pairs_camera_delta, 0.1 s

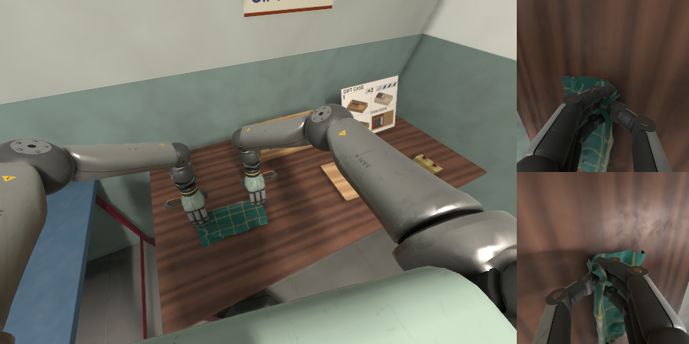R -8 126 794, 9 83 56, 33 50 -80, 0, tips 0 -13 144, 23 -2 144, 0 4 148, -23 -5 144. L -229 190 745, 11 82 56, -32 -50 80, 0, tips 0 10 146, 23 6 143, 0 -5 148, -23 5 144. Base. Head -12 50. Camera 1535, 0 -64 -77

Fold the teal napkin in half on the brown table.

R: position x=-6 y=-11 z=+29 rotation rx=-2.1 ry=+1.1 rz=-0.3 thumb thumb_x=+0 thumb_y=+11 thumb_z=-5 index index_x=+0 index_y=+0 index_z=+0 middle middle_x=+0 middle_y=-10 middle_z=-5 ring ring_x=+0 ring_y=-1 ring_z=-1 | L: position x=-9 y=-10 z=+25 rotation rx=-1.6 ry=+0.1 rz=-0.7 grip=+1 thumb thumb_x=+0 thumb_y=-14 thumb_z=-7 index index_x=+0 index_y=+1 index_z=+0 middle middle_x=+0 middle_y=+12 middle_z=-5 ring ring_x=+0 ring_y=+2 ring_z=-1 | base forward=+0 left=+0 turn_left=+0.0
